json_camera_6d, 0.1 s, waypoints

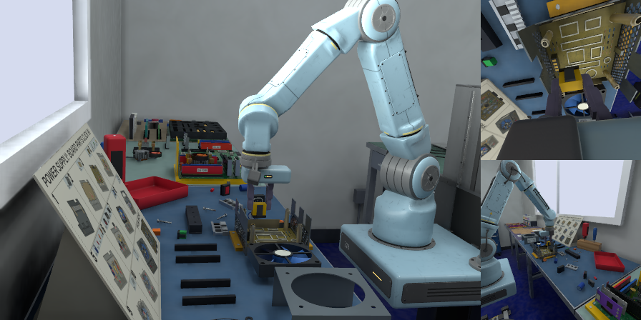R 28 99 1059, -6 98 21, 99 2 17, 29. Base. Camera 411, 6 -98 -21
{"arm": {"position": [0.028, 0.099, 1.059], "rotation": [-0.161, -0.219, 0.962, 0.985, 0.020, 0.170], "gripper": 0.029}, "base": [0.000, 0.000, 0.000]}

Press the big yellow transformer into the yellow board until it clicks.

{"arm": {"position": [0.042, 0.143, 1.073], "rotation": [-0.169, -0.218, 0.961, 0.984, 0.017, 0.177], "gripper": 0.000}, "base": [0.000, 0.000, 0.000]}
